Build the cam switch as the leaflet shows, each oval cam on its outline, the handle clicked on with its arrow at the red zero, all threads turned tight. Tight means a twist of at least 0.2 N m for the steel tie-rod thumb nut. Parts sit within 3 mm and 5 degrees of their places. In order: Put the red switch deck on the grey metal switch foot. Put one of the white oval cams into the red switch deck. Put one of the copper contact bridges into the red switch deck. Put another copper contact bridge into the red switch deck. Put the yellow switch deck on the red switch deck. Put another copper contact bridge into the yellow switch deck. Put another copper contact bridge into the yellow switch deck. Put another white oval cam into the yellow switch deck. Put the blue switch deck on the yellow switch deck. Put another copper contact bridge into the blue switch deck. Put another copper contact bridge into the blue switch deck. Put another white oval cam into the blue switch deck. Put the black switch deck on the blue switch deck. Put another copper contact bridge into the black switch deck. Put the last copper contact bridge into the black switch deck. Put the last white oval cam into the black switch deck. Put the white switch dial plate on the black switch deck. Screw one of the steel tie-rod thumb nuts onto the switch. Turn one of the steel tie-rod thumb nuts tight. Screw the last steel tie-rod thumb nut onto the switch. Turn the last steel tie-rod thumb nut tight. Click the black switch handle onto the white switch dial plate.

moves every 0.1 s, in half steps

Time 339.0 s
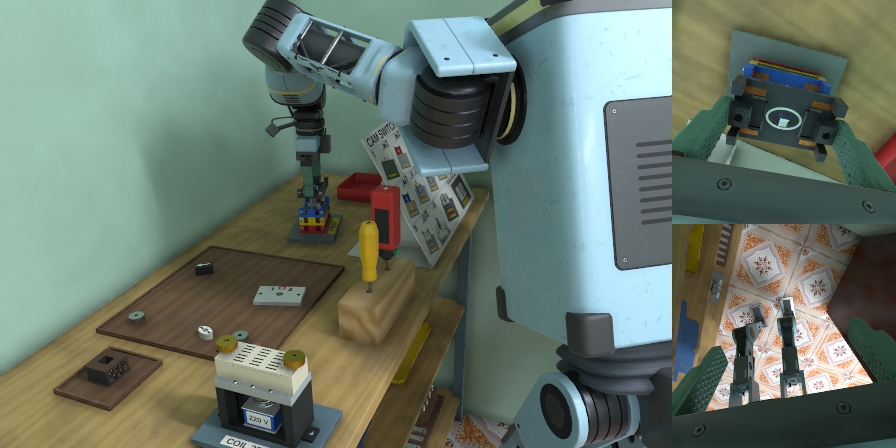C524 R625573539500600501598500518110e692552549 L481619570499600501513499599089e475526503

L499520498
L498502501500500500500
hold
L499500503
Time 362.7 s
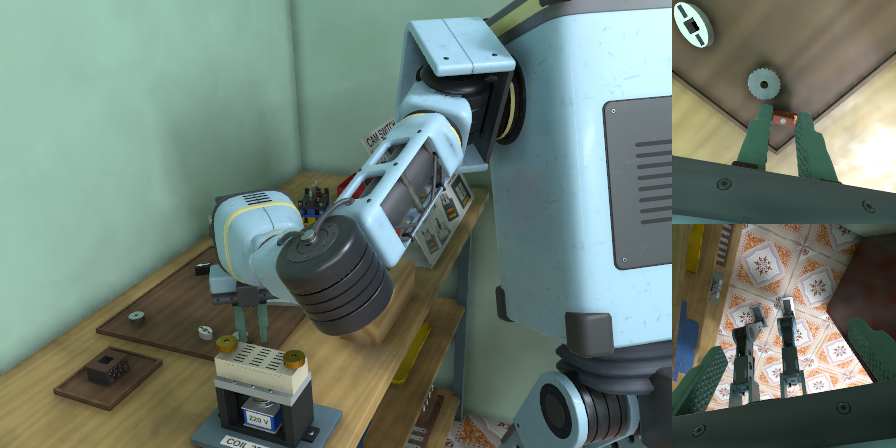C524 R625573539500600501598500518110e692552549 L461640450499600500599501514022e496575382

L498518501
hold
hold
L502500499500500500494
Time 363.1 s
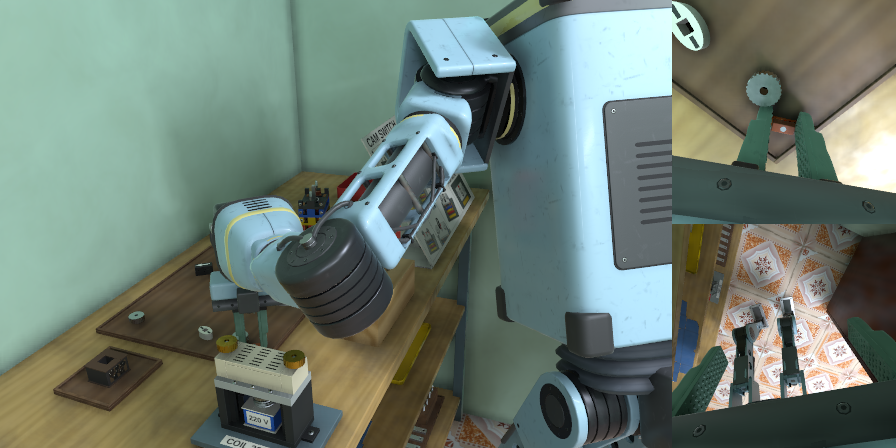C524 R625573539500600501598500518110e692552549 L461643450499600500599501515022e496576383

hold
hold
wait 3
L500486500
L501470502
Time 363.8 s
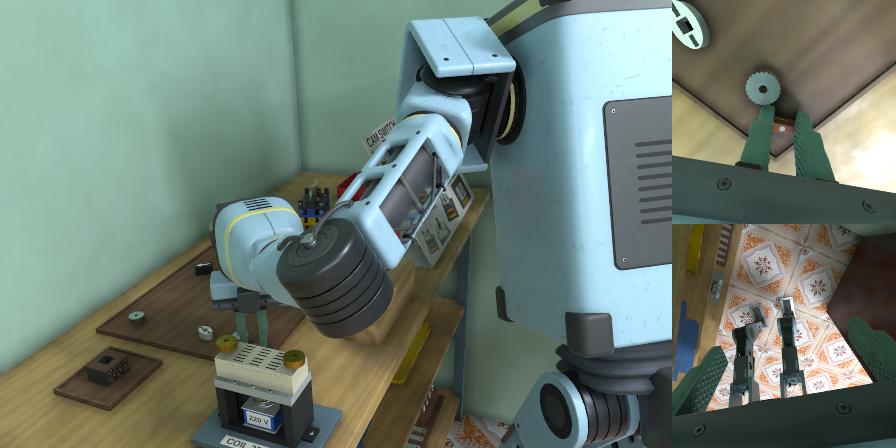C524 R625573539500600501598500518110e692553549 L461642450499600500599501515019e496575383

L501456509
L504446519500502500500
L508448550500504500500
L514458580500506500500
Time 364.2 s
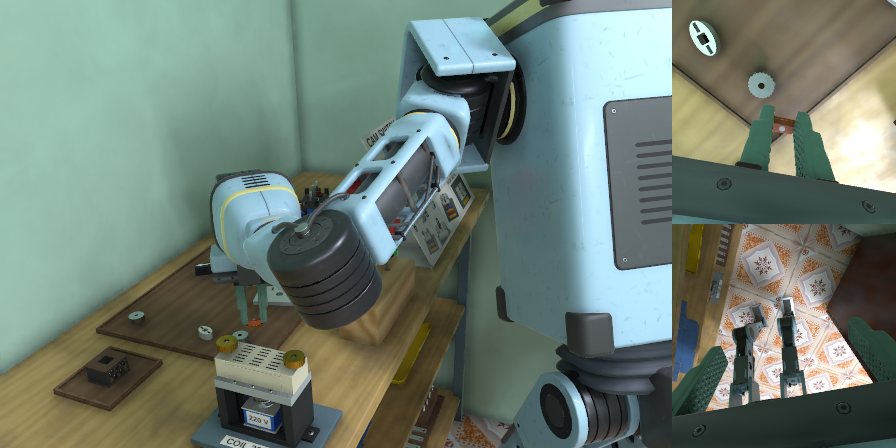C524 R625573539500600501598500518110e692552549 L462631455499600500599501514019e492573384

L518468607500508500500
L519476618500508500500
L520478624500508500500
L521476622500508500500e408466612
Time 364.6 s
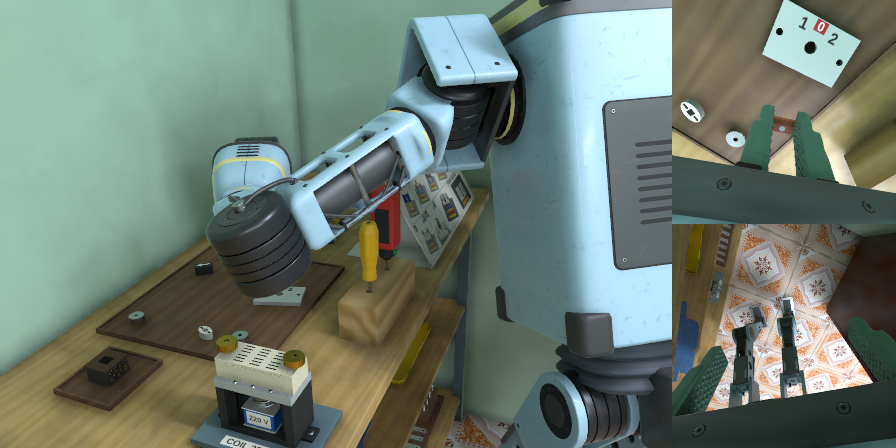C524 R625573539500600501598500518110e692552549 L466625480499600500600501508019e472573403

L521476622500510500500e414444618
L522478623500510500500e424426633
L522478621502508499500e439410634
L521478615502508499500e460396632
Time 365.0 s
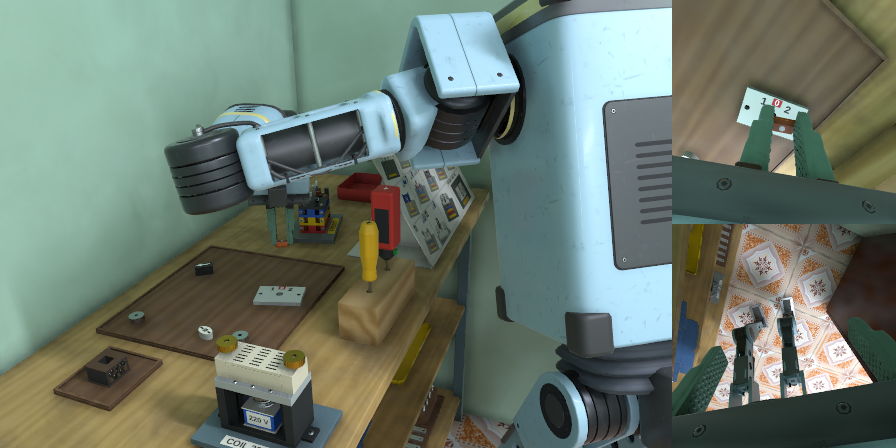C524 R625573539500600501598500518110e692552549 L470620506499600499600501501019e456557431

L520480610502508499500e478386637
L519478608503508501500e500388634
L520478613503508501500
L522480616502510499500
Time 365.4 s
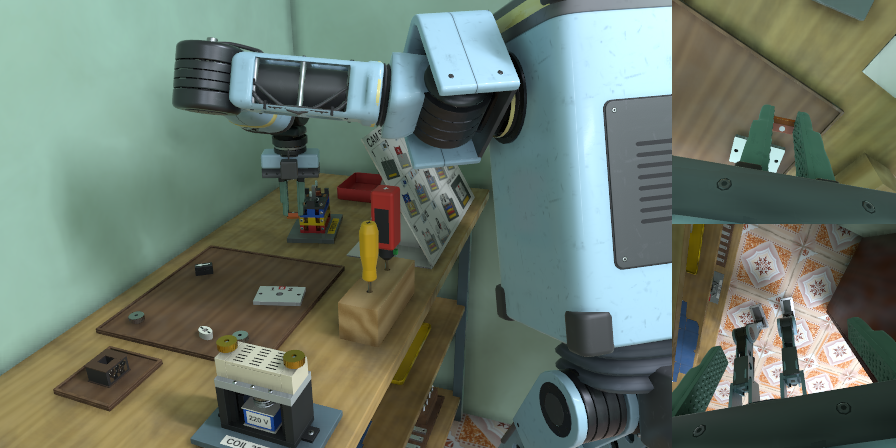C524 R625573539500600501598500518110e693552549 L474616529498600499600502496019e455533461

L524478622502510499500
L525478624502510499500
L525482617500508500500
L521490605500508500500
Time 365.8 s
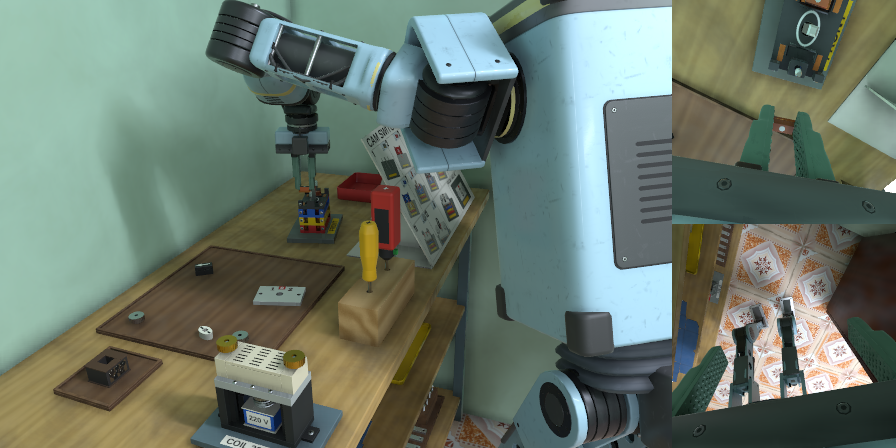C524 R625573539500600501598500518110e693552549 L479612555498600499599501489019e465525487

L515508577
L506532544503504501500
L500542517
L498540504
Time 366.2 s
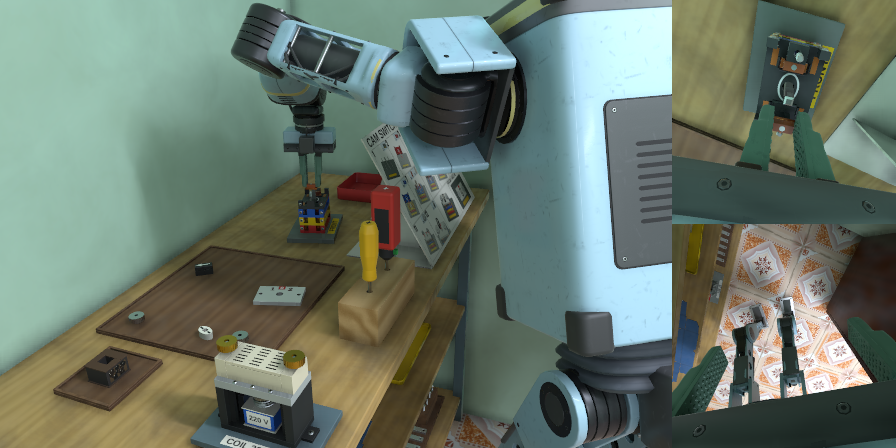C524 R625573539500600501598500518110e693552549 L481617567498600500599502486019e471529498

L500526500
hold
L500502500
hold
hold
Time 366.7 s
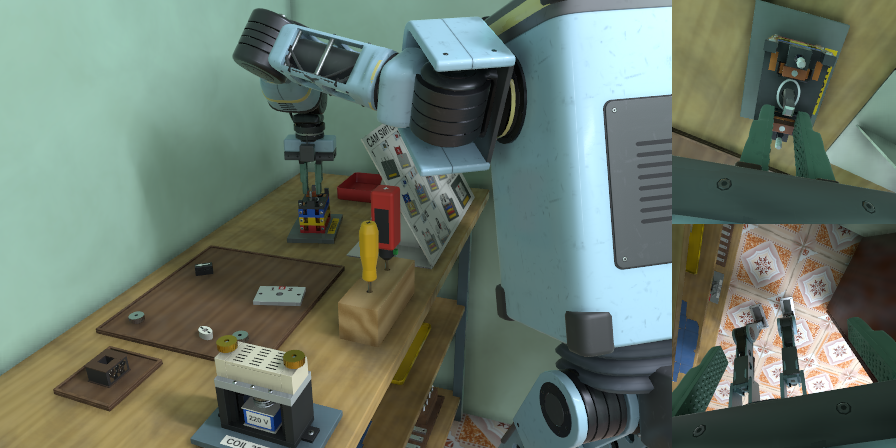C524 R625573539500600501598500518110e693552549 L481620567498600500599502486019e471530499

hold
L499502498500498500500
L499506498
L501510497500498500500
L499510496
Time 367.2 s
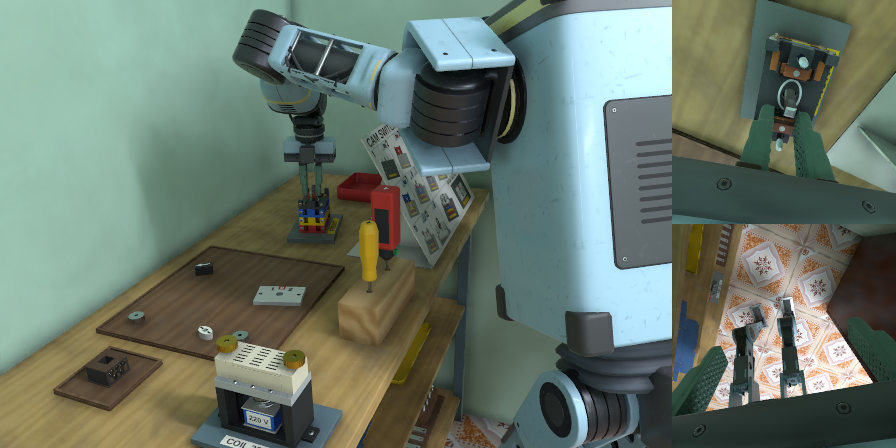C524 R625573539500600501598500518110e693552549 L481622566498600500599502487019e471531499

L499510496
L498508497
L499508498
L500508500
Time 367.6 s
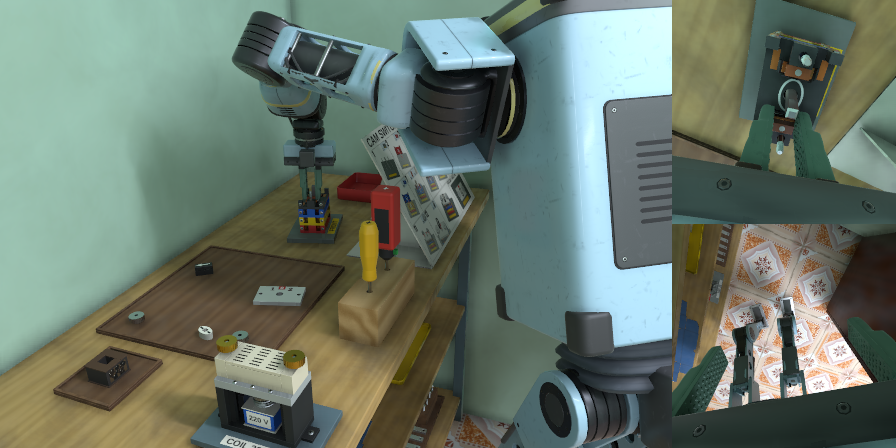C524 R625573539500600501598500518110e693552549 L481623566498600500599502487019e471531499

L500508500
L500506500
L500508500
hold
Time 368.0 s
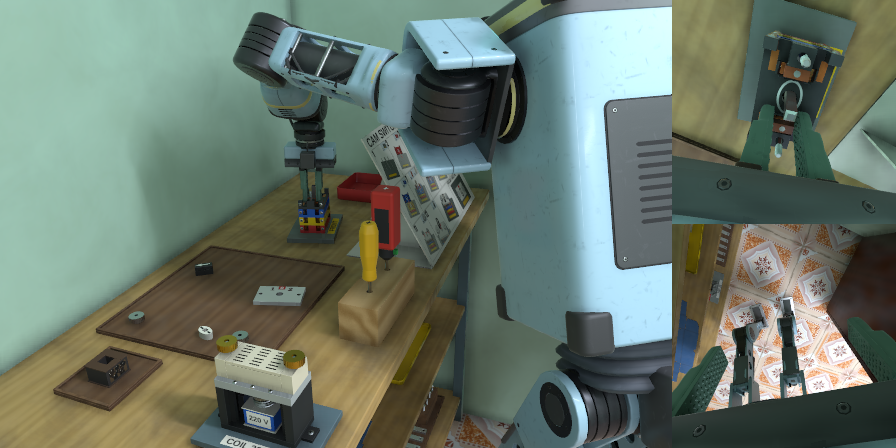C524 R625573539500600501598500518110e693552549 L481625566498600500599502487019e471532499

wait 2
L498502501500500500510
L498502501500500500504
hold
L500502500
hold
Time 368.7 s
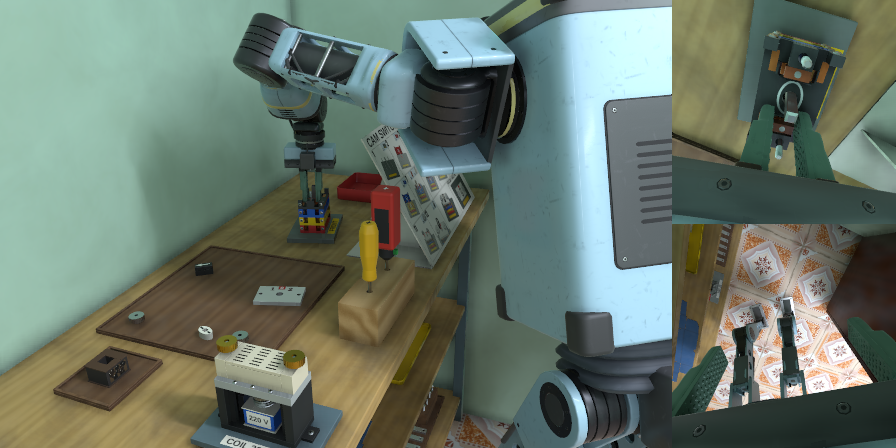C524 R625573539500600501598500518110e693552549 L481625566498600500599502487020e471532500

hold
hold
hold
L500492500
L500478500
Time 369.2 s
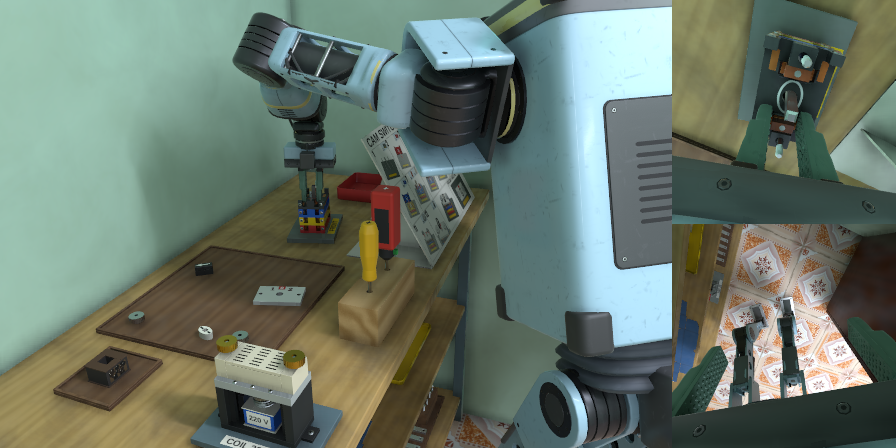C524 R625573539500600501598500518110e693552549 L481624566498600500599502487023e471532499

L500458500
L500444500
L496440491500498500500
L491452472500494500500
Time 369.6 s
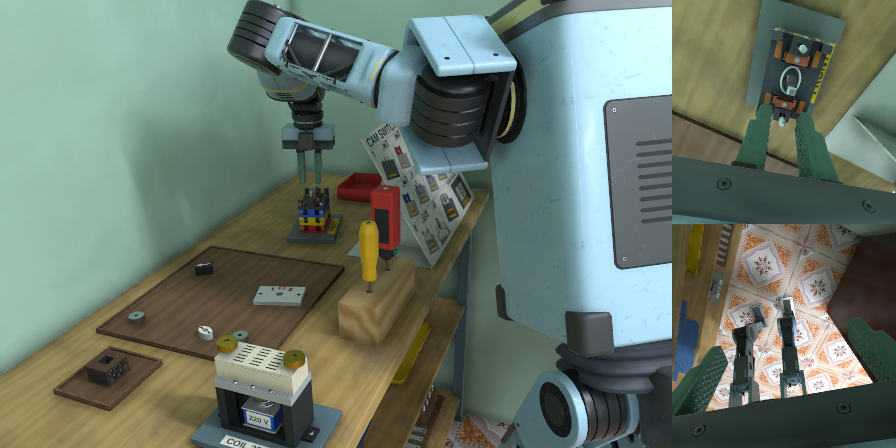C524 R625573539500600501598500518110e693552549 L480612564498600501599502488023e470526496

L476474444500486500500
L463496414500478500500
L452514392500472500500
L451522383500470500500e450532386
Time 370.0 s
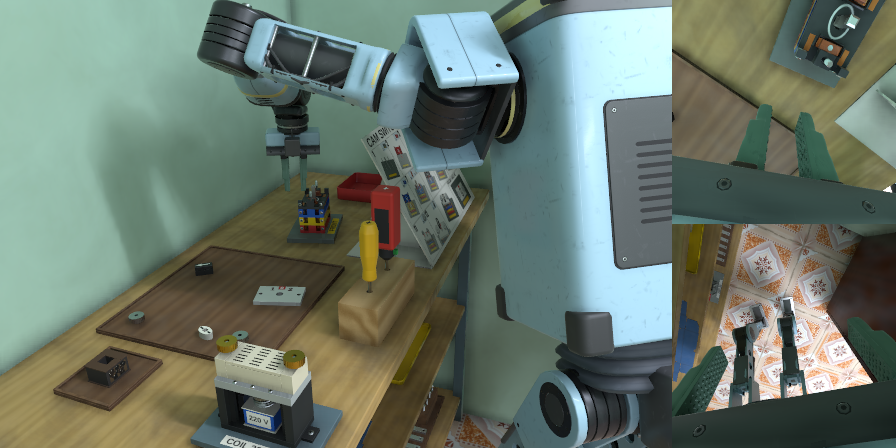C524 R625573539500600501598500518110e693552549 L472612545498600501600502505023e461525479

L450526379499470498500e454554369
L449528377499470498500
L451526383500470500500
L457526391498472501500
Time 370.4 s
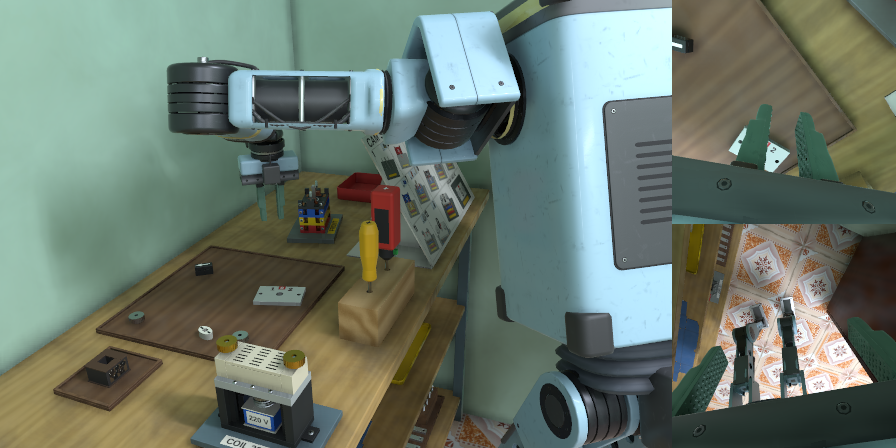C524 R625573539500600501598500518110e692552549 L462618520499600501596501527023e453541449

L458524397497474499500e516622375
L454524391497474499500e536618380
L448528378498470501503e554604380
L449528377498470501500e562580389
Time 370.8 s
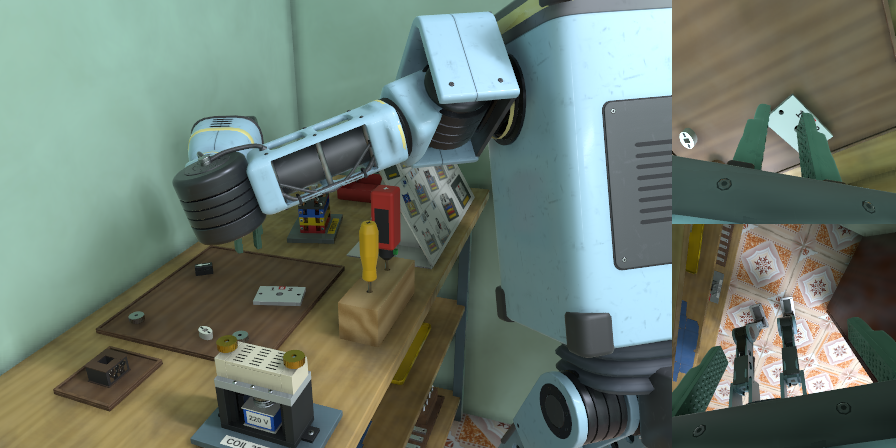C524 R625573539500600501598500518110e692553549 L453623496499600501588500547026e460567422

L449526377498470501500e565558401
L450526379497470499500e565540411
L451528380499470498500
L456532394500474500500
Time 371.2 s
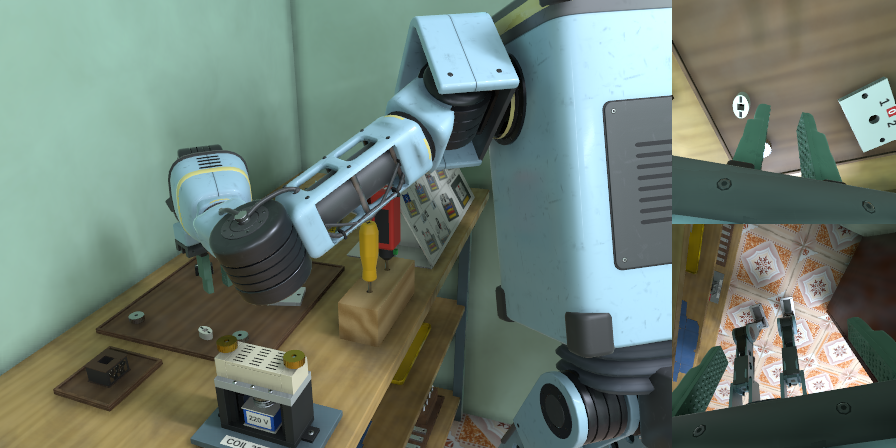C524 R625573539500600501598500518110e692553549 L443629470500600501576500565026e475577403

L463538411498478501500
L476536448498488501500
L490532478500494500500
L497518495
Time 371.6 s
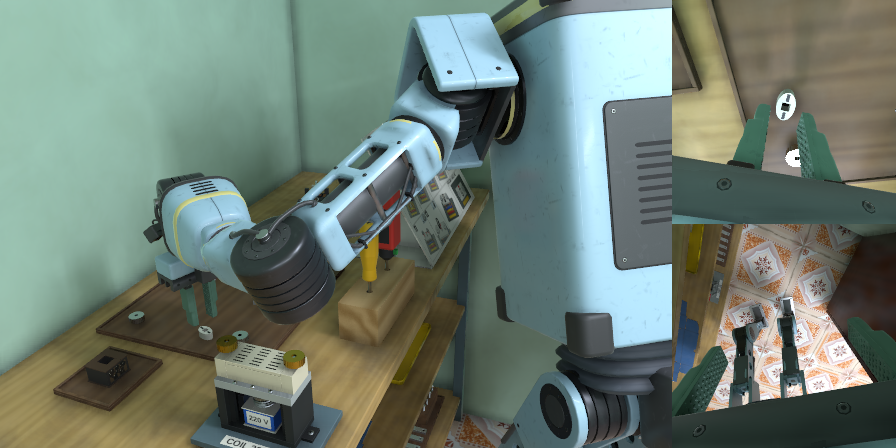C524 R625573539500600501598500518110e692553549 L438636460500600500570500571026e481580397

hold
hold
L500502500
L501508502
L502516503
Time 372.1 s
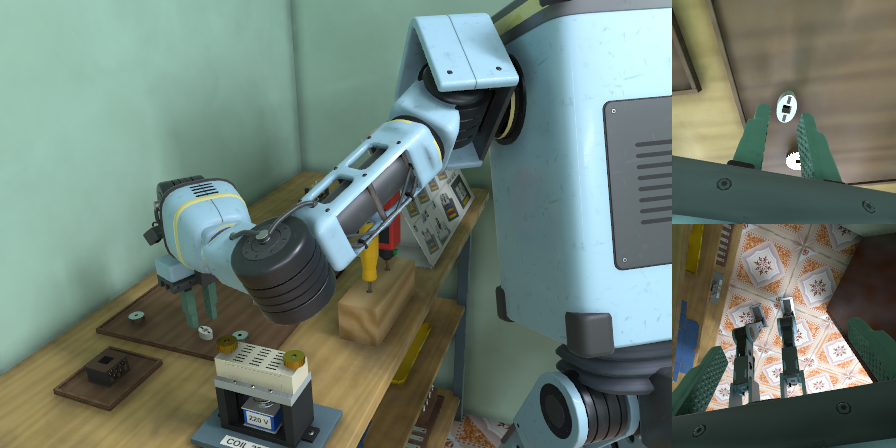C524 R625573539500600501598500518110e692553549 L438637461500600500570500571026e482580397

L501522502
L501526502
L499524503
L498520501
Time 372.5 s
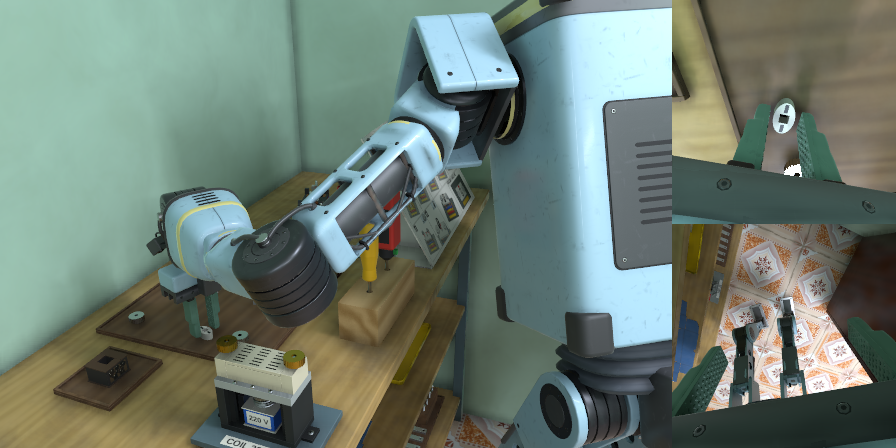C524 R625573539500600501598500518110e692553549 L439642461500600500570500571026e482582398

hold
hold
hold
L502500499500500500489
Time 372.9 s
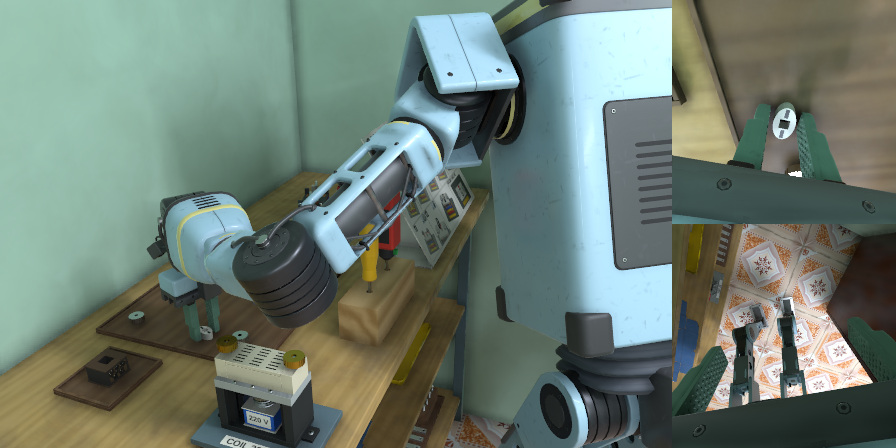C524 R625573539500600501598500518110e692553549 L439643461500600500570500571026e482582398

hold
hold
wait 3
L500486500
L501472502
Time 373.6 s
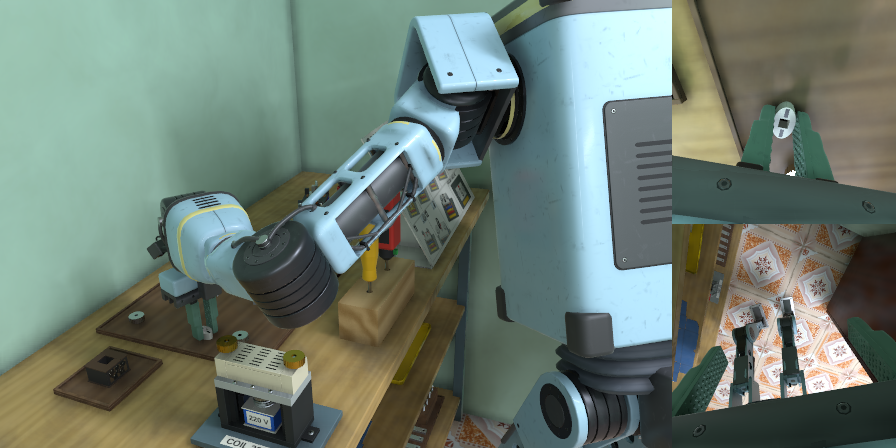C524 R625573539500600501598500518110e692553549 L439643461500600500570500571018e482582397

L502454506500502500500
L507446517498504501500
L517448546500512500500
L528458576500518500500
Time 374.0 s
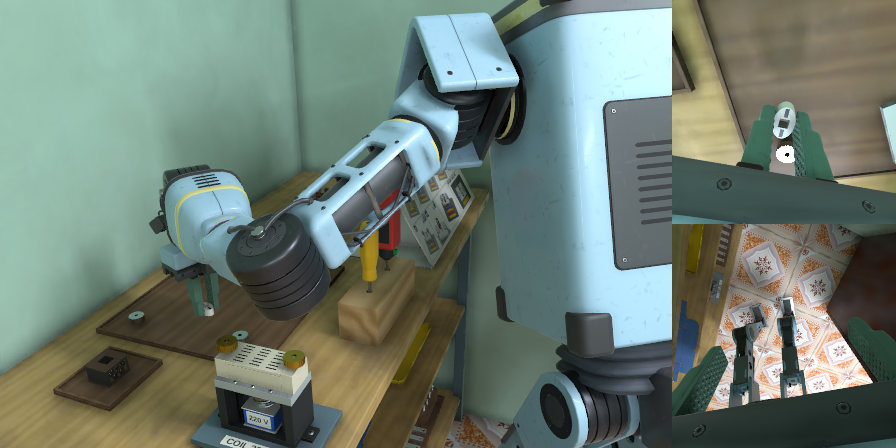C524 R625573539500600501598500518110e692553549 L441632466499600500573500568018e479579399

L537468599500524500500e445476555
L543474609500526500500
L545476615500528500500
L545478615500528500500
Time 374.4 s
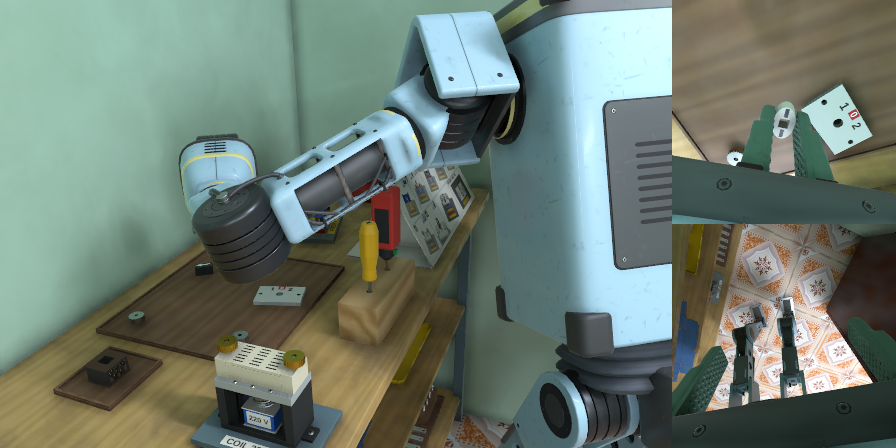C524 R625573539500600501598500518110e692552549 L449626488499600500585501553018e467573413

L545478617500528500500
L545478615500528500500
L543478609502526499500
L539478602502524499500e474368617
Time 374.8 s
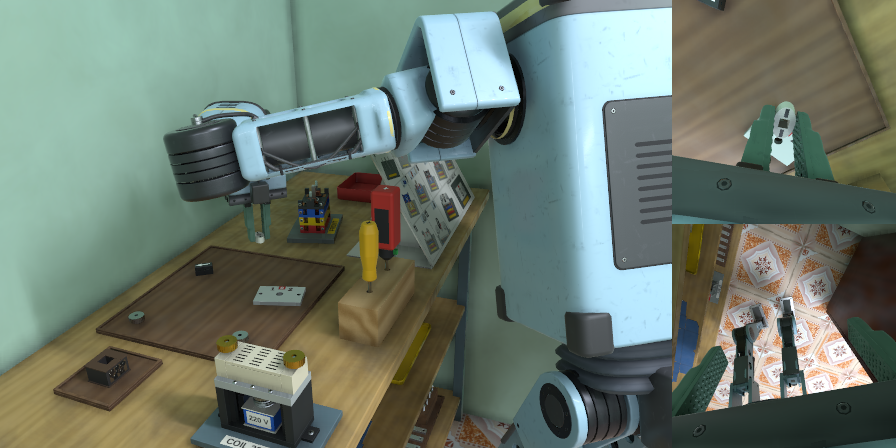C524 R625573539500600501598500518110e692552549 L459621512499600499594501535018e454554437

Re498504501 L539478602502524499500e493380627
L544478610502526499500e511402639
L549478617502528499500e524426634
L547478618502528499500
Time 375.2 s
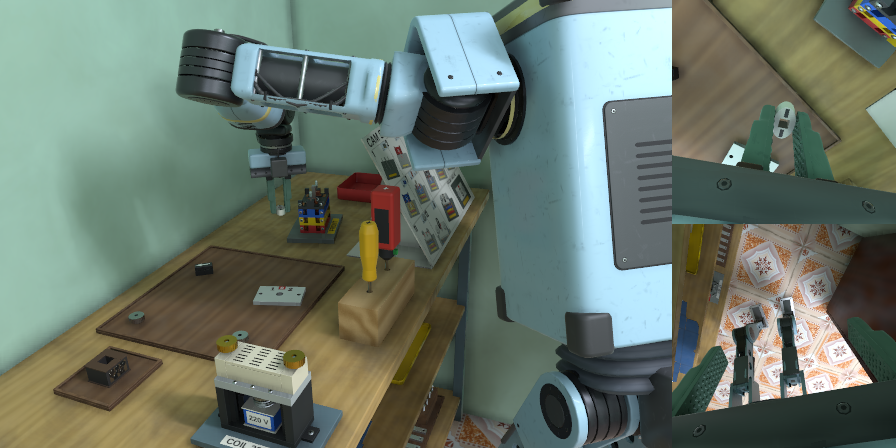C524 R625573539500600501598500518110e692553550 L468617535499600500599502516018e456531466

L549480617502528499500
L548478615502528499500
L545482607502528499500
L539490595500524500500
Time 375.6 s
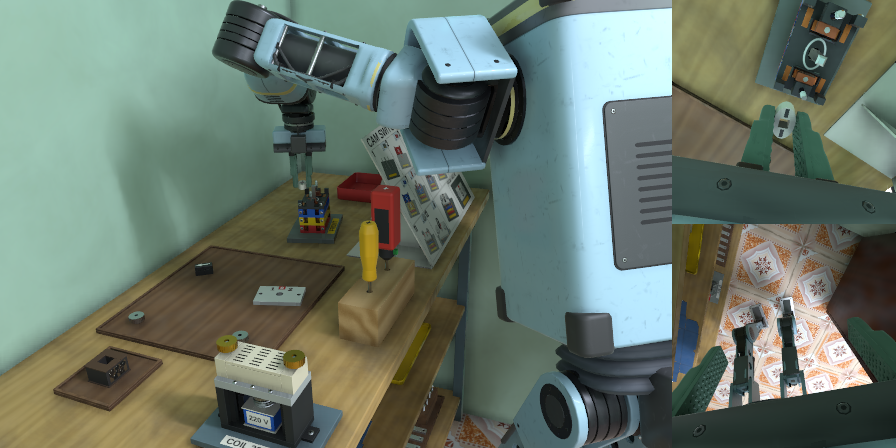C524 R625573539500600501598500518110e692553550 L478612560499600500600501495018e466526491

L529504570500518500500
L516516540502510499500
L506516515
hold
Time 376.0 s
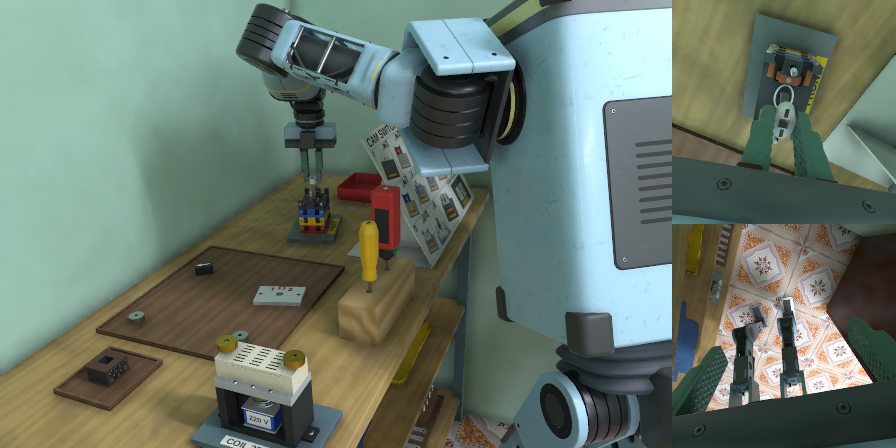C524 R625573539500600501598500518110e692553550 L482614570500600500599500487018e473528500

hold
hold
hold
L497502499
L497504499
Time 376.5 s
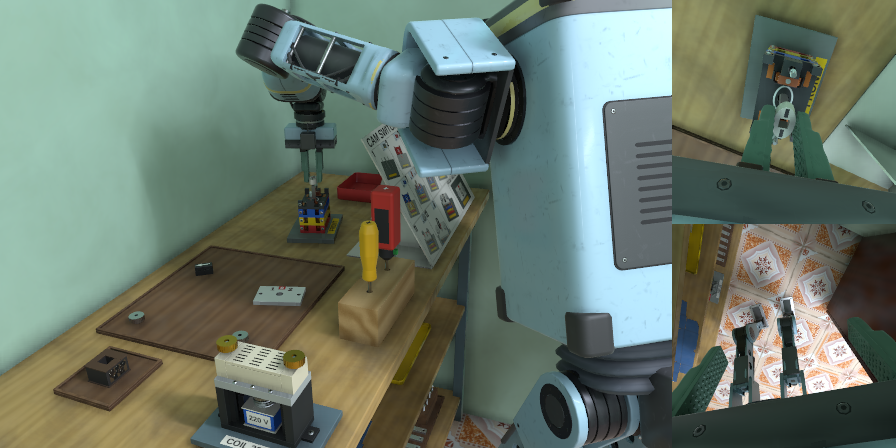C524 R625573539500600501598500518110e692553550 L482615570499600500599501487018e472528500

L498508501
L498510501
L500510500
L500510500
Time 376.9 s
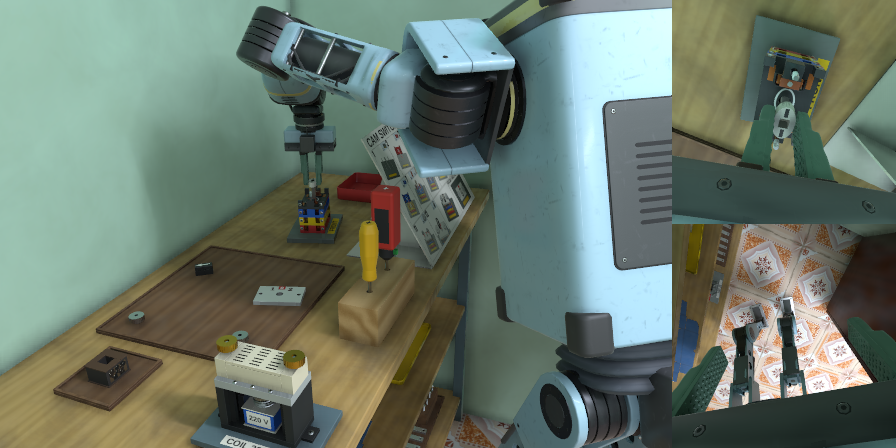C524 R625573539500600501598500518110e692553550 L482616570499600500599501487018e473529501

L500512500
L499516498
L499520498
L499524498
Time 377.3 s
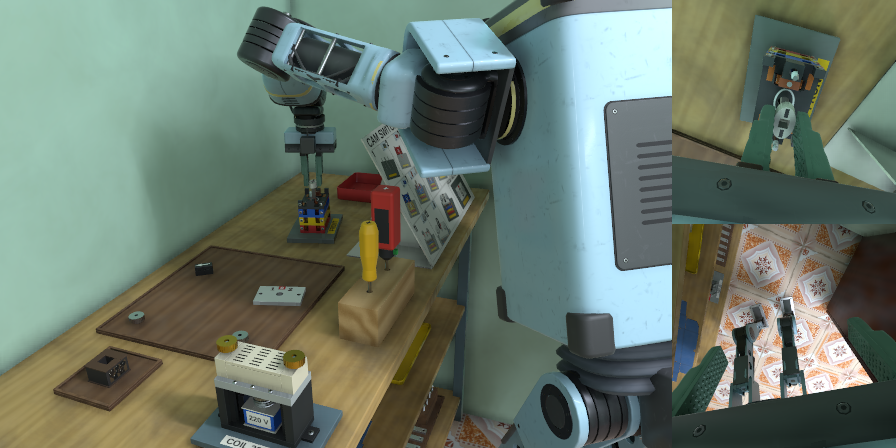C524 R625573539500600501598500518110e692553549 L482618570499600500599501487018e473530501

L499490503
hold
L499486503503500501500
hold
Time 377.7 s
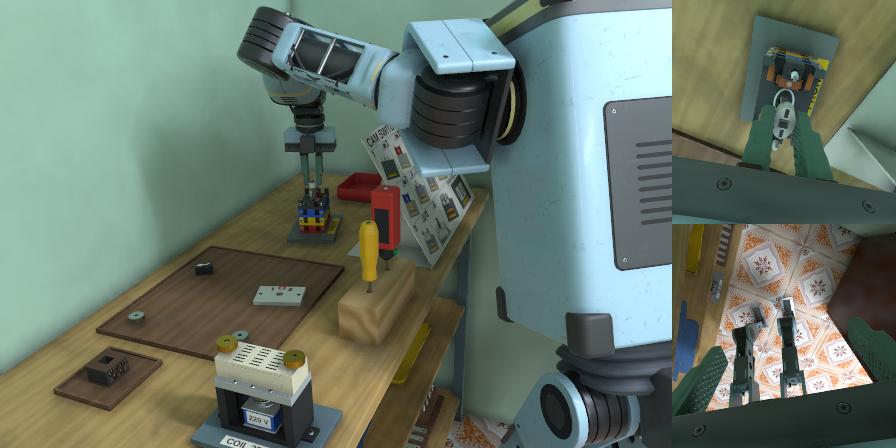C524 R625573539500600501598500518110e692553550 L482617570499600501599501487018e473530501

hold
L499498503
L499494503
L499490503
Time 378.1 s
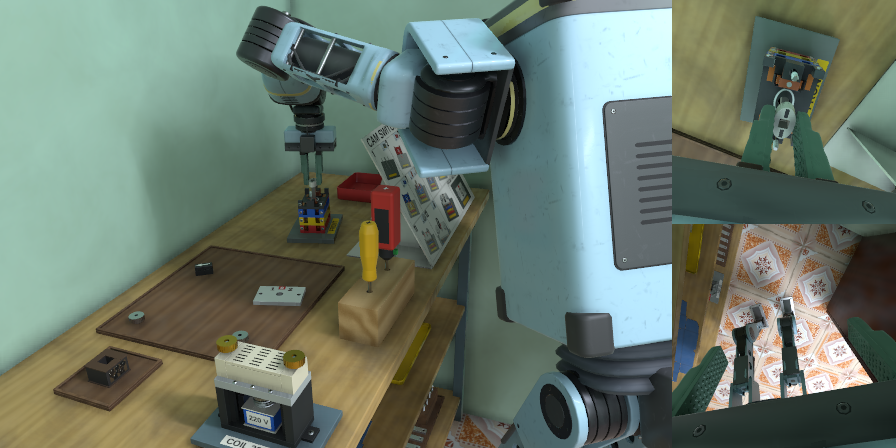C524 R625573539500600501598500518110e692553550 L482616571499600501599501487018e473529501

L498490501
hold
hold
hold
L502502499
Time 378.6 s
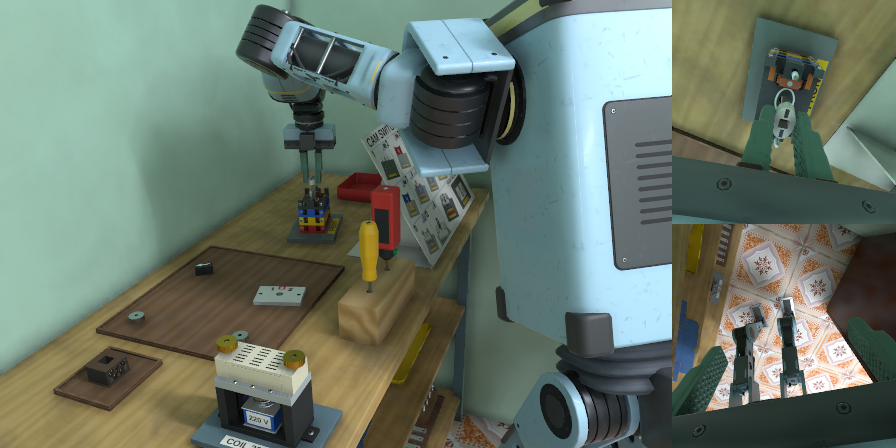C524 R625573539500600501598500518110e692553550 L481615571499600501599501487018e472529500

L503504498
L501508497
L501510497
L500512500
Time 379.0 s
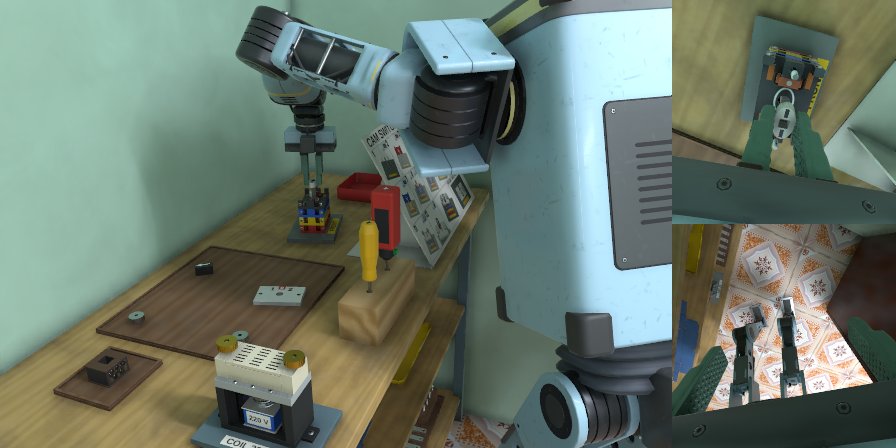C524 R625573539500600501598500518110e692553550 L482617570499600501599501487018e472529500

L501512502
L500512500
L500510500
L500510500
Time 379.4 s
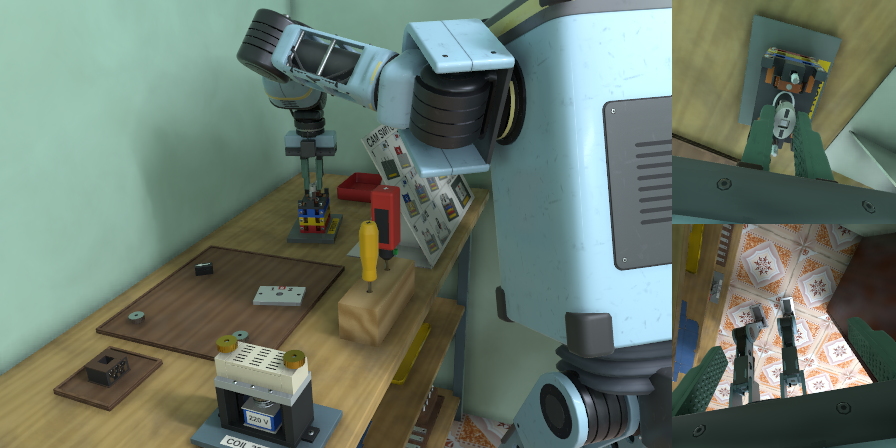C524 R625573539500600501598500518110e692553550 L482619570499600501599501487018e473530501

L500512500
L500512500
L500512500
L500512500
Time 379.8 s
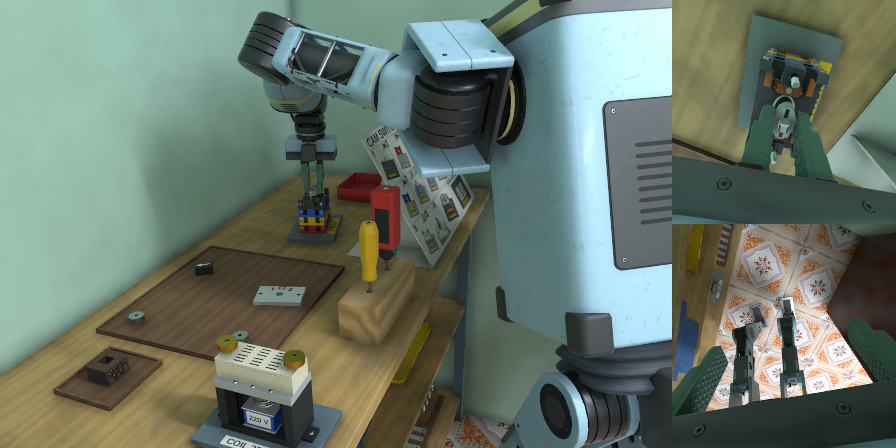C524 R625573539500600501598500518110e692553550 L482622570499600501599501487018e473531502

L500512500
L498510501
L498510501
L500510500
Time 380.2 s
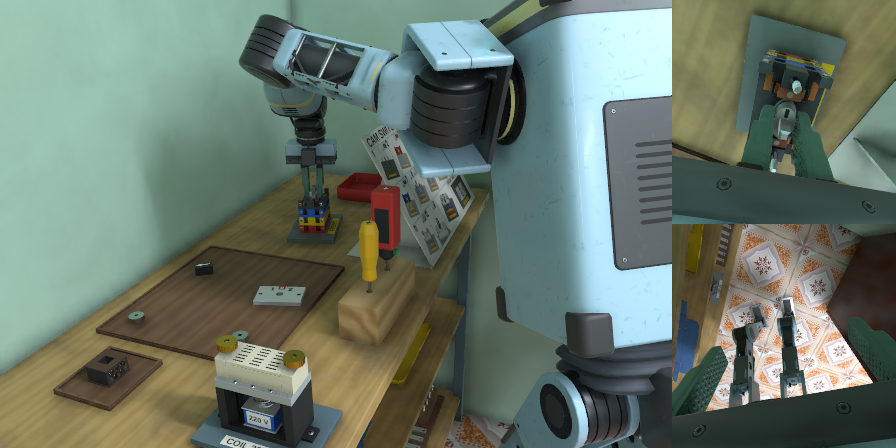C524 R625573539500600501598500518110e692553550 L482624570499600501599501487018e473533502

L500510500
L500508500
L500506500
hold
hold
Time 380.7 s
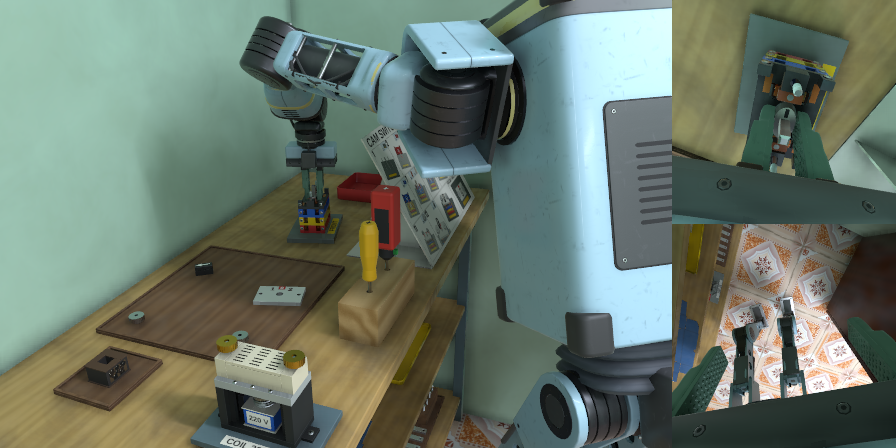C524 R625573539500600501598500518110e692553550 L482625570499600501599501487018e473534503

L500502500500500500505
hold
hold
hold
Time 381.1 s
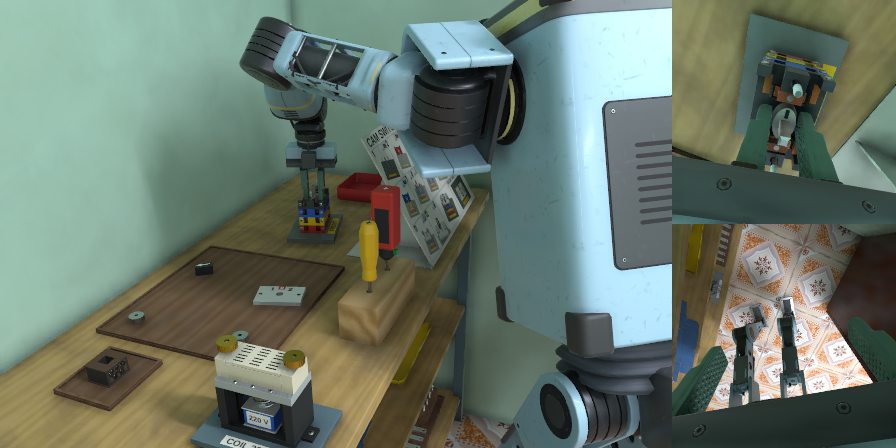C524 R625573539500600501598500518110e692553550 L482625570499600501599501487023e473534503

L500492500
L500478500
L500460500
L500444500
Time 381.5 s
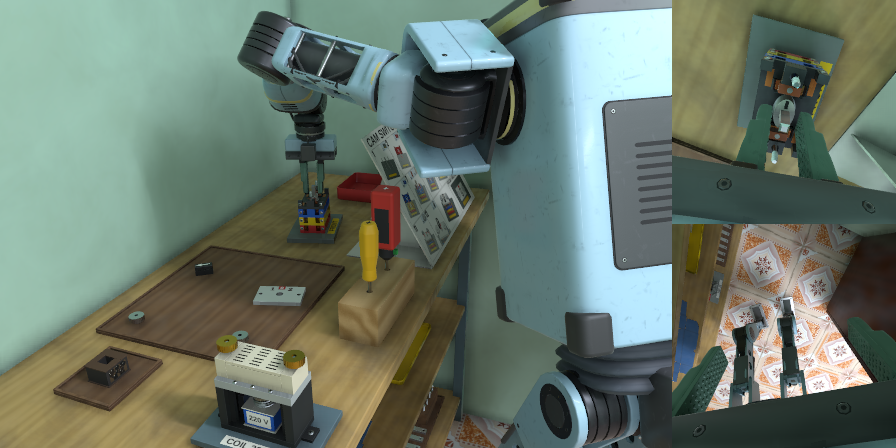C524 R625573539500600501598500518110e692553550 L482619570499600501599501487023e473531502

L500440493500500500503
L497448478
L490470451500500500512
L483498419
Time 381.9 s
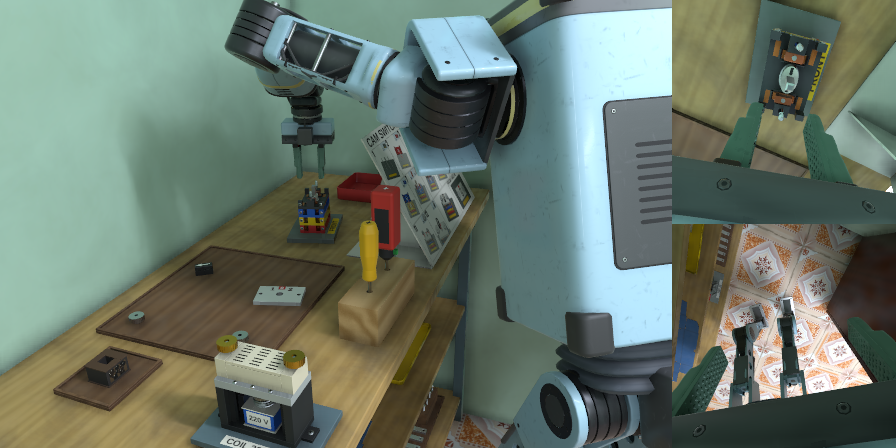C524 R625573539500600501598500518110e692553550 L480610563499600502599501487038e469525494

L478520394498498501513
L477530382
L476536378499500498512
L477538375
